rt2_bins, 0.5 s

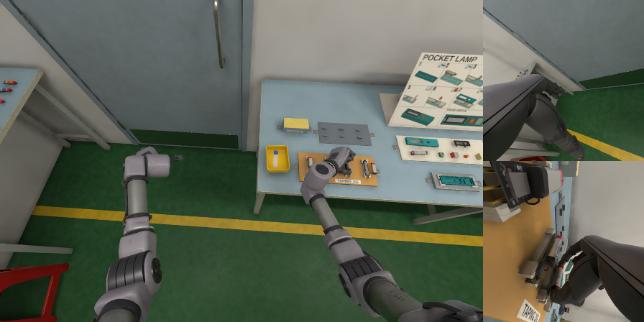R 428 -527 861, -30 -79 -54, 90 -41 11, 31, tips 15 13 125, 23 73 126, 5 44 67, -12 41 59, -27 38 54. L 663 219 833, 3 20 -98, -93 -34 -10, 96, tips 15 12 123, 26 -105 124, 5 -106 125, -16 -106 122, -40 -102 103. Base. Camera 218 -18 1644, 40 -12 -91, -29 -96 0

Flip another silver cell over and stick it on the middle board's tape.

0 129 129 127 115 133 129 212 128 128 128 128 128 128 128 128 128 128 128 128 128 128 128 128 128 128 128 128 128 0 128 128 128 128 128 128 128 128 128 128 128 128 128 128 128 128 128 128
